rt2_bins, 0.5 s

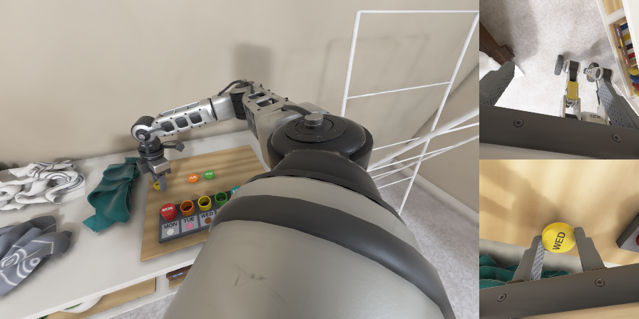R 476 -285 45, 6 16 -98, -95 31 -1, 40. L 362 269 305, 0 0 -100, 0 -100 0, 110. Base. Head -66 43. Camera 74 -76 491, 30 -67 -68, -91 -41 0

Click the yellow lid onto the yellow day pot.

0 52 128 151 129 129 128 190 128 128 128 128 128 128 0 128 128 128 128 128
